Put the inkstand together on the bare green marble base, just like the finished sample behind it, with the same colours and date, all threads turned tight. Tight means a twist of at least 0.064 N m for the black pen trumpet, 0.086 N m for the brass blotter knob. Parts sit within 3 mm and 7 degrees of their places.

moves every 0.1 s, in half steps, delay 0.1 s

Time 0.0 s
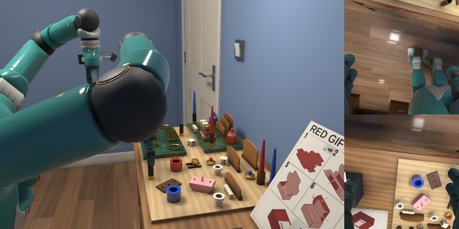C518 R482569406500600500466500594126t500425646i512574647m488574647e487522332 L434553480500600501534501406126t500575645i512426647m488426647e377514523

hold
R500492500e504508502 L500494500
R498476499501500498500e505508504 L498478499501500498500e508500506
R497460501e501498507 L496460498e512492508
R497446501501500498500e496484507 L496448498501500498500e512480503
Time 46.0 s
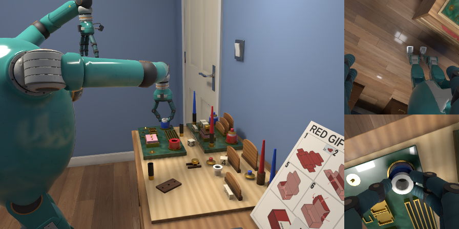C518 R491606564503600500600497491023t500479646i512519647m488520646e476539491 L402529587500600500562500422126t500575645i512426647m488426647e338502609

Rt500501500i500500501m500500501
Rt500498500i500502500m500502500
Rt500497500i500503500m500503500
Rt500496500i500504500m500504500
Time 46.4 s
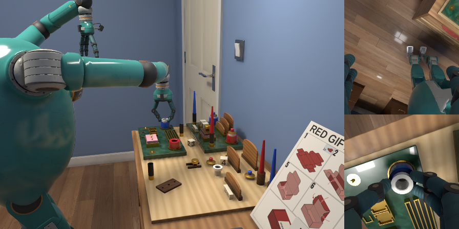C518 R490605564503600500600497491026t500477646i512520647m488521647e476539491 L402529587500600500562500422126t500575645i512426647m488426647e338502609

Rt500493500i500510500m500509500
Rt500491499i500515500m500514500
Ri500516500m500514500
Rt500496500i500507500m500506500
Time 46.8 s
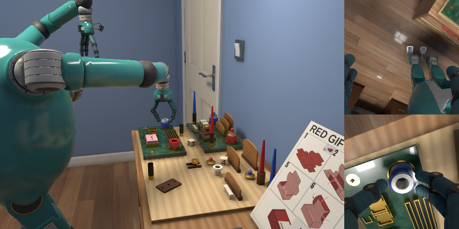C518 R491606564503600500600497491044t500469646i512530647m488530646e476540491 L402529587500600500562500422126t500575645i512426647m488426647e338502609

Ri500501500m500501500
Ri500497500m500498500
hold
R500496500
R500488500
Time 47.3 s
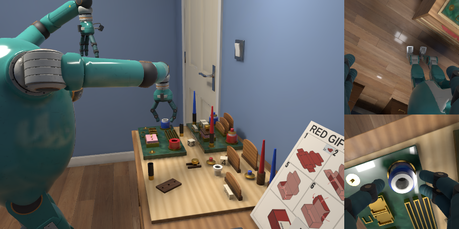C518 R491606564503600500600497491049t500467646i512533647m488533646e476539491 L402529587500600500562500422126t500575645i512426647m488426647e338502609

R502482498
R505480491e513482488
R512478470
R525476443500502500500
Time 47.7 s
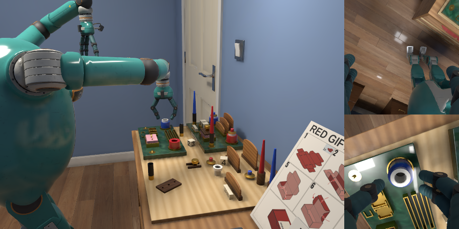C518 R491602563503600501600497491049t500467646i512532647m488533646e477537490 L402529587500600500562500422126t500575645i512426647m488426647e338502609

R538478419
R544484402498502502500
R547490393498502502500
R549494391500504502500e539488394
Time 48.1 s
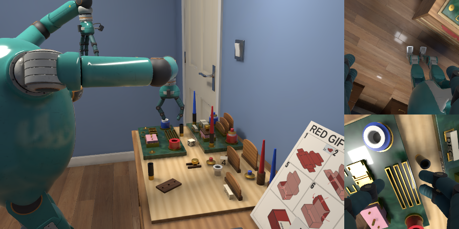C518 R500597544503600500599497489049t500467646i512532647m488533646e488535473 L402529587500600500562500422126t500575645i512426647m488426647e338502609

R549496391
R549496391498502502500
R549500391498502502500
R549502393500502502500
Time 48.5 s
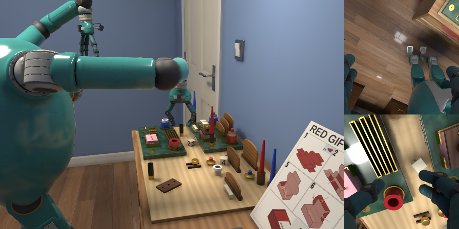C518 R510596520502600500599498487049t500467646i512532647m488533646e495533450 L402529587500600500562500422126t500575645i512426647m488426647e338502609

R549506393500504502500
R549508393e494484414
R549510393498502502500
R549512393498502502500
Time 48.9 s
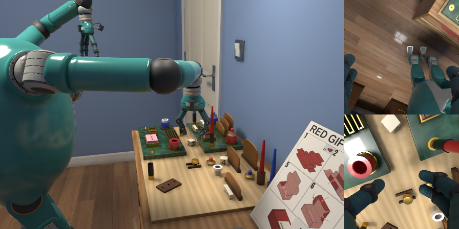C518 R521597496502600501599498485049t500467646i512532647m488533646e495531429 L402529587500600500562500422126t500575645i512426647m488426647e338502609

R549518393
R549518393500504500500
R546522400
R542526412500502500500
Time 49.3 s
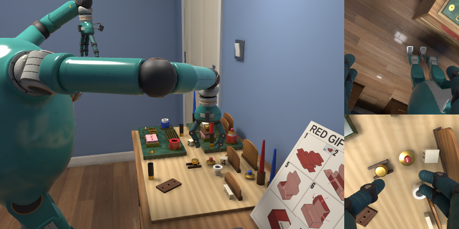C518 R532601472501600500599499483049t500467646i512532647m488533646e492529413 L402529587500600500562500422126t500575645i512426647m488426647e338502609

R530528436
R518526464
R506518485
R501508496
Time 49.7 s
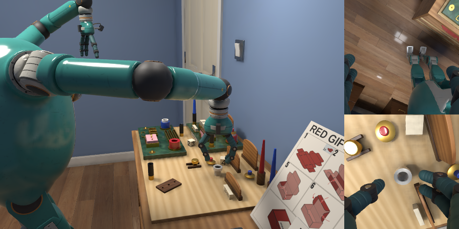C518 R537607460500600500598500483049t500467646i512532647m488533646e489530407 L402529587500600500562500422126t500575645i512426647m488426647e338502609

hold
R500500500
hold
R498506500t500506500i500495500m500495500
R498520502500502502500e503502506
R498528502i500495500
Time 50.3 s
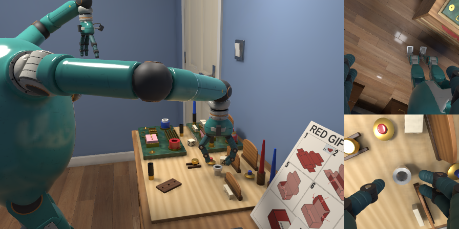C518 R537608460501600500598499483048t500468646i512532647m488532646e489530407 L402529587500600500562500422126t500575645i512426647m488426647e338502609

R500526502500500500500t500506500i500495500m500495500
R500518500t500506500i500495500m500495500
R500512498t500506500i500495500
Rt500506500i500495500m500495500
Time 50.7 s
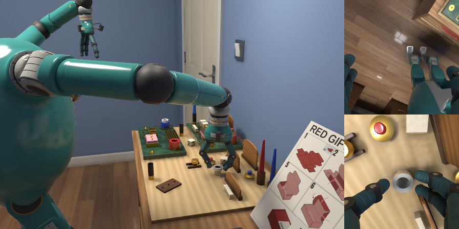C518 R537613460500600500598500482034t500475646i512526647m488526646e490532408 L402529587500600500562500422126t500575645i512426647m488426647e338502609

Rt500506500i500495500m500495500
Rt500503500i500495500
Rt500500499i500501500m500495500
Rt500504499i500498500m500499500
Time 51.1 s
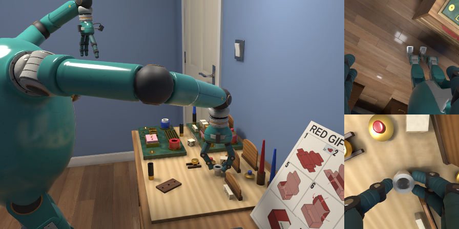C518 R537614460500600500598500482025t500480646i512522647m488522647e490532408 L402529587500600500562500422126t500575645i512426647m488426647e338502609

Rt500509497i500495498m500497499
Rt500513496i500491497m500495498
R500496500t500509497i500492498
R500490500
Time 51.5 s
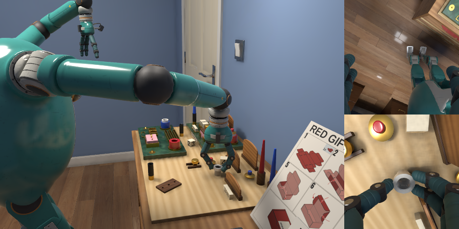C518 R537614460500600500598500482023t500481646i512522647m488521647e490532408 L402529587500600500562500422126t500575645i512426647m488426647e338502609

R499484504m500494498
R495480507i500492498
R482470520500502500500
R467460542500504500500
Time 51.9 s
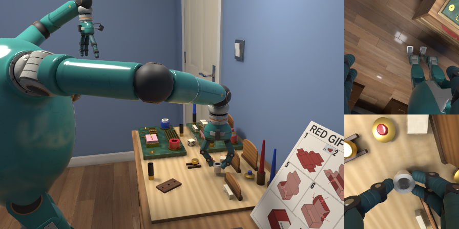C518 R536610461500600500598500482023t500481646i512522647m488521646e489531408 L402529587500600500562500422126t500575645i512426647m488426647e338502609

R451456562500504500500
R439458578500506500500
R432464585500506498500
R430470587500506498500
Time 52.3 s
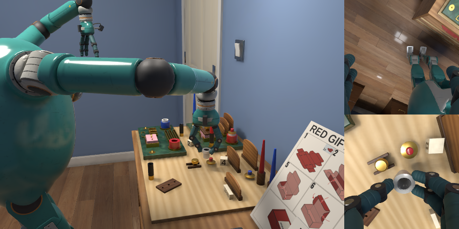C518 R527602474500600500598500479023t500481646i512522647m488521646e491528410 L402529587500600500562500422126t500575645i512426647m488426647e338502609

R430476587500506500500e517500554
R428482589498506500500e516502565
R432494585500506500500e514510567
R441506574500506500500
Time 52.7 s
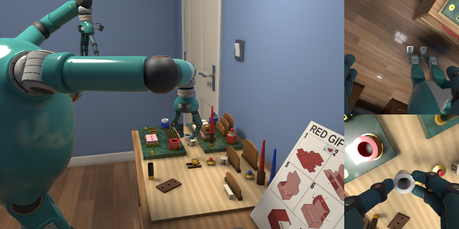C518 R511596493502600500597498474023t500481646i512522647m488521646e494528422 L402529587500600500562501422126t500575645i512426647m488426647e338502609

R456514554500506500500
R476514531
R490512513
hold
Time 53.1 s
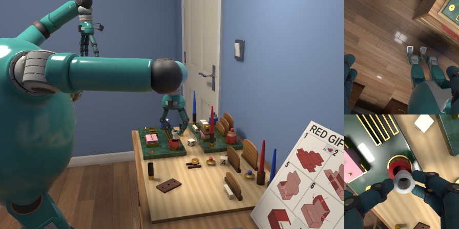C518 R502598506502600499595498470023t500481646i512522647m488521646e495532432 L402529587500600500562500422126t500575645i512426647m488426647e338502609

R500502500
hold
hold
R500502500
R498506498500500498500
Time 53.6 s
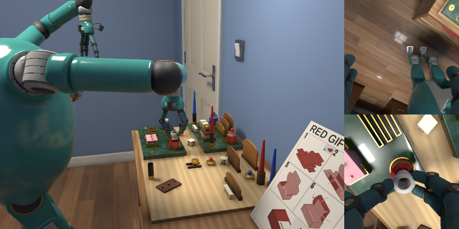C518 R501599506502600500596498470023t500481646i512522647m488521646e495532433 L402529587500600500562500422126t500575645i512426647m488426647e338502609

R498510498
R498512500
hold
R500504500
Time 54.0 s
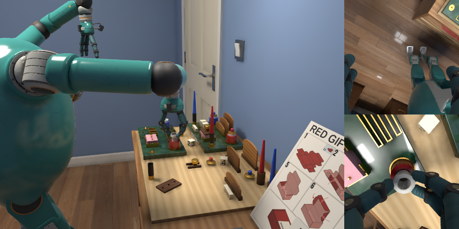C518 R501601506503600500595497470023t500481646i512522647m488521646e495533433 L402529587500600500562500422126t500575645i512426647m488426647e338502609

hold
hold
R500508500
R500516500
R500518500
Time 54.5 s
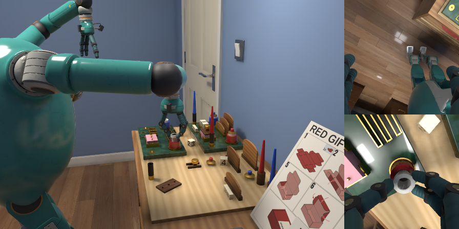C518 R501602506503600500595497470023t500481646i512522647m488521646e495534433 L402529587500600500562500422126t500575645i512426647m488426647e338502609

R500514500
R500510500
hold
R500504500t500509497i500491497m500493498
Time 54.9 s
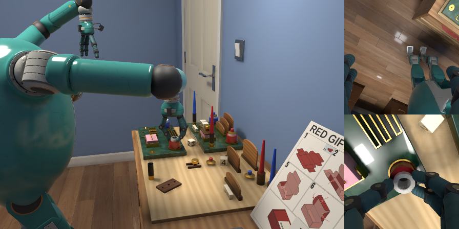C518 R501605506503600500595497470023t500481646i512522647m488521646e495535433 L402529587500600500562500422126t500575645i512426647m488426647e338502609

hold
Rt500510496i500490497m500492497
Rt500511496
Rm500492498
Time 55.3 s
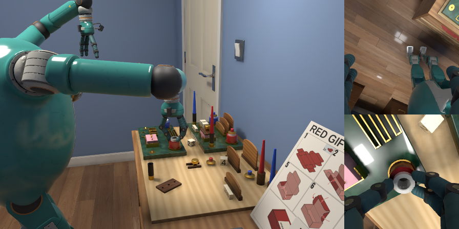C518 R501605506503600500595497470023t500481646i512522646m488521646e495536433 L402529587500600500562500422126t500575645i512426647m488426647e338502609

Rt500508497i500493498m500494498
Rt500503499i500498499m500498499
Rt500499500i500501500m500501500
R500502500t500498500i500502500m500502500
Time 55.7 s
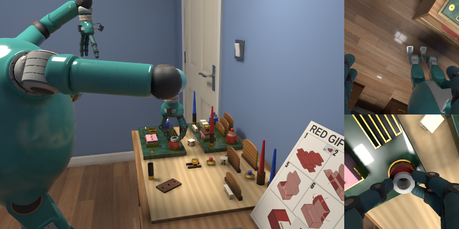C518 R501605506503600500595497470024t500481646i512522646m488521646e495536433 L402529587500600500562500422126t500575645i512426647m488426647e338502609

Rt500497500i500504500m500504500
Rt500496499i500505500m500505500
Rt500490500i500509501m500510501
Rt500492500i500510501m500510501
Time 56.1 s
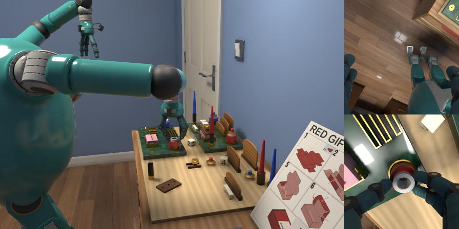C518 R501605506503600500595497470031t500477645i512525646m488524646e495536433 L402529587500600500562500422126t500575645i512426647m488426647e338502609

Ri500506501m500507501
Ri500499500m500500501
Rm500497500
hold
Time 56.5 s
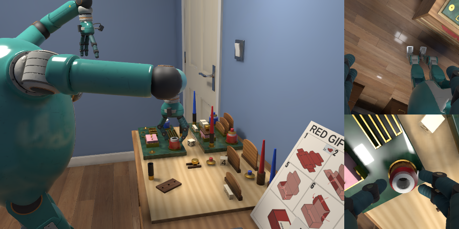C518 R501606506503600500595497470044t500470646i512531647m488531647e495536433 L402529587500600500562500422126t500575645i512426647m488426647e338502609

R500498500
R500492500
R500484500
R500478500
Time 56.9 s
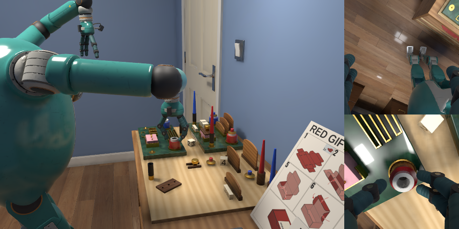C518 R501604506503600500595497470042t500470646i512529647m488529647e495535433 L402529587500600500562500422126t500575645i512426647m488426647e338502609

R500476500
R500486500
R500496500
hold
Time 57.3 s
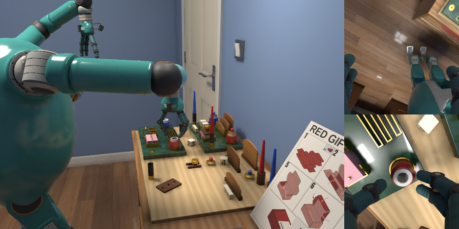C518 R501601506503600500595497470042t500470646i512529647m488529647e495533433 L402529587500600500562500422126t500575645i512426647m488426647e338502609

hold
R505492495500498500500t500505500i500495500m500495500
R516482486
R542476465500492500500t500505500i500495500m500495500
R566478446500488502500t500502500i500499500m500499500
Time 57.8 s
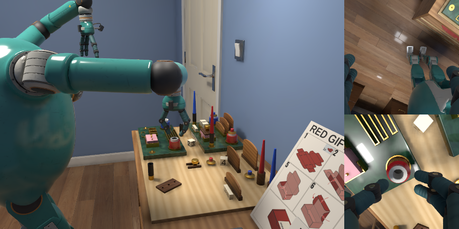C518 R504598504503600500596497472035t500474646i512525647m488525647e495532431 L402529587500600500562500422126t500575645i512426647m488426647e338502609

R584486429500486502500t500505499i500496499m500496499e492476449
R593494422500482502500t500502500i500498500m500498500
R599500421500482500500t500506498i500495499m500495499
R597508422500482500500t500501500i500499500m500499500
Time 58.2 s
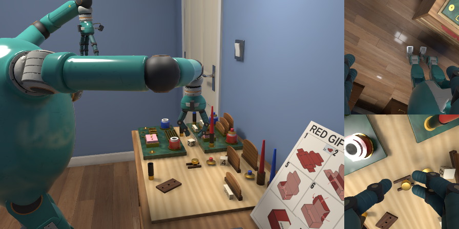C518 R522595488502600500599499484028t500477645i512522646m488522646e494528421 L402529587500600500562500422126t500575645i512426647m488426647e338502609

R597514420500482500500t500499500m500501500
R597518420500482500500
R595524422500482500500
R594528426500482500500
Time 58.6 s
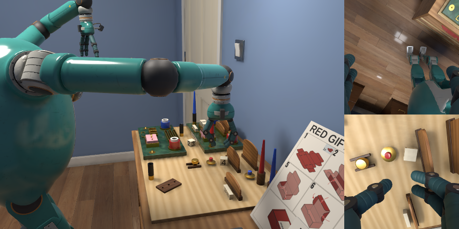C518 R543598470500600500600500497027t500477645i512521646m488522646e493529416 L402529587500600500562500422126t500575645i512426647m488426647e338502609

R586536431500482500500
R575540440500484498500
R550536462498490498500
R524526483
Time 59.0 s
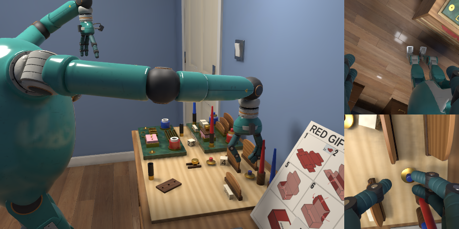C518 R560606455499600501600501508028t500477645i512521646m488522646e494535423 L402529587500600500562500422126t500575645i512426647m488426647e338502609

R509514495
hold
hold
hold
hold
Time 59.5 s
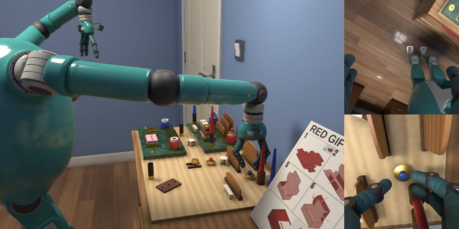C518 R562609454500600500600500509028t500477645i512521646m488522646e494538427 L402529587500600500562500422126t500575645i512426647m488426647e338502609

hold
hold
R500500502
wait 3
R498512500t500504500i500496500m500496500
R496526500
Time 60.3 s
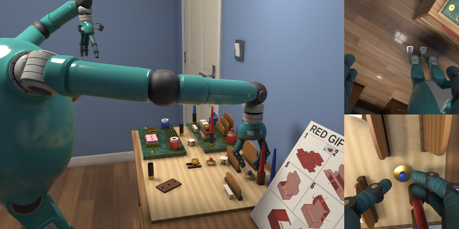C518 R562609454500600500600500509028t500477645i512521646m488522646e494538427 L402529587500600500562500422126t500575645i512426647m488426647e338502609

R496530500e500508502
R500524500t500504500i500496500m500496500
R502514500t500504500i500496500m500496500
R500508500
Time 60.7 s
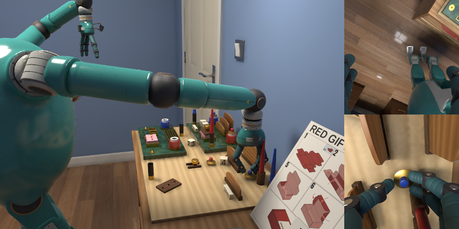C518 R562615455500600500600500509019t500482645i512517646m488518646e494540428 L402529587500600500562500422126t500575645i512426647m488426647e338502609

R500502498500498500500t500504500i500496500m500496500
Rt500504500i500496500m500496500
Rm500496500
Rt500504500i500496500m500496500
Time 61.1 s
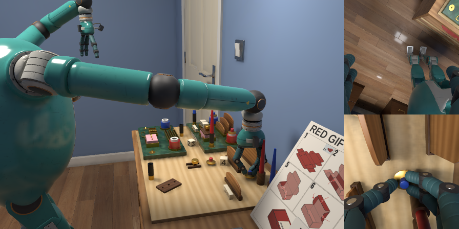C518 R562615454500600500599500510010t500486645i512512646m488514646e494541428 L402529587500600500562500422126t500575645i512426647m488426647e338502609

Rt500504500i500496500m500496500
Ri500496500m500496500
Rt500499500i500496500m500501500
Rt500502499i500499499m500498499
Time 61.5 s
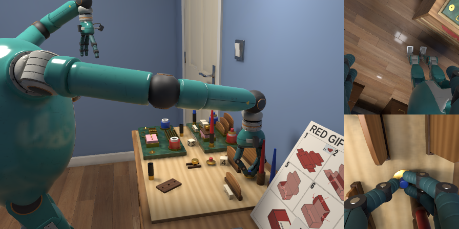C518 R562615454500600500599500510004t500489646i512509647m488511647e494541428 L402529587500600500562500422126t500575645i512426647m488426647e338502609

Rt500505497i500498498m500496498
Rt500504498i500500499m500497499
Ri500499500
hold
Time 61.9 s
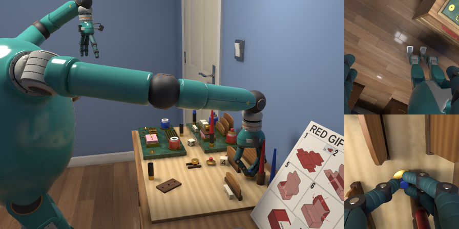C518 R562615454500600500599500510004t500490644i512509646m488511646e494541428 L402529587500600500562500422126t500575645i512426647m488426647e338502609

Ri500498499m500497499
R500494500
R500486500
R498476500
